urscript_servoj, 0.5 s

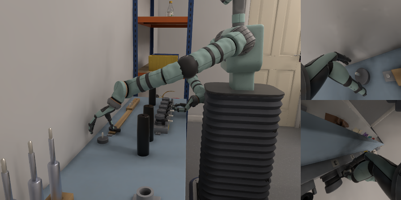R joints 49 28 -110 108 -26 -85 24, 347 -2 54, 100 4 1, -3 90 -43, 3, tips 13 31 104, 18 49 105, 4 45 105. L joints 58 48 -65 46 63 -50 70, 640 437 59, 0 0 -100, -87 -50 0, 81, tips 13 8 104, 18 -87 105, 3 -87 105. Torso joints 286. Base. Camera 285 1375 451, 14 -96 -25, -99 -15 1
servoj([0.8484, 0.4970, -1.9213, 1.8871, -0.4570, -1.4872, 0.4220]) # right
rq_move(246) # right
set_thumb([0.013, 0.031, 0.104]) # right
set_index([0.018, 0.049, 0.105]) # right
set_middle([0.004, 0.045, 0.105]) # right
servoj([1.0095, 0.8459, -1.1260, 0.8081, 1.0952, -0.8741, 1.2168]) # left
rq_move(0) # left
set_thumb([0.013, 0.008, 0.104]) # left
set_index([0.018, -0.087, 0.105]) # left
set_middle([0.003, -0.087, 0.105]) # left
set_torso([0.286])
set_base([0.000, 0.000, 0.0000])

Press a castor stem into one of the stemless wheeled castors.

rq_move(223) # right
set_thumb([0.013, 0.027, 0.104]) # right
set_index([0.018, 0.052, 0.105]) # right
set_middle([0.004, 0.049, 0.106]) # right
rq_move(2) # left
set_index([0.018, -0.086, 0.105]) # left
